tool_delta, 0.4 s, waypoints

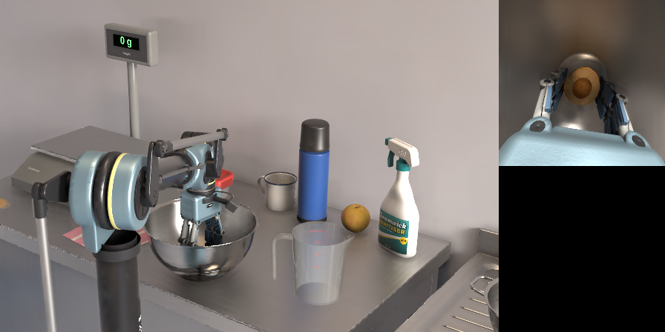R -99 867 1670, 0 100 0, -67 0 -74, 62. Camera 907, 0 36 93, 100 -1 0

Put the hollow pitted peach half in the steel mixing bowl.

R500500502500500500516
